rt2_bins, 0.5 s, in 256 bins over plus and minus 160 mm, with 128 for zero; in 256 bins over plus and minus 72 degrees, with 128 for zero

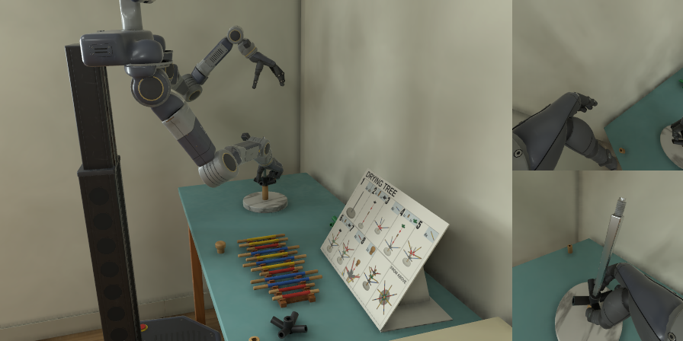R 464 187 113, -21 41 -89, 86 50 3, 44, tips 15 18 124, 23 81 125, 6 75 125, -10 41 64, -22 40 57. L 519 365 455, 5 -6 -100, -100 0 -5, 96, tips 15 12 123, 21 -106 124, 4 -106 125, -13 -107 122, -28 -104 102. Base. Camera 158 -1484 718, 15 94 -32, 99 -17 -3

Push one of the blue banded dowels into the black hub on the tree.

0 174 103 151 124 122 133 146 128 128 128 129 123 129 128 128 128 128 127 130 128 128 129 129 135 49 121 136 113 0 128 128 128 128 128 128 128 128 128 128 128 128 128 128 128 128 128 128
